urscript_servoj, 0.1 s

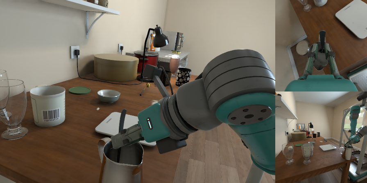R joints -52 16 111 -44 -101 65, 776 348 140, 71 -21 -67, -44 -87 -20, 20. Camera 657 636 351, 31 -90 -32, -93 -36 9
servoj([-0.9075, 0.2788, 1.9396, -0.7723, -1.7585, 1.1268])
rq_move(201)

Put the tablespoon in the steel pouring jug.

rq_move(190)
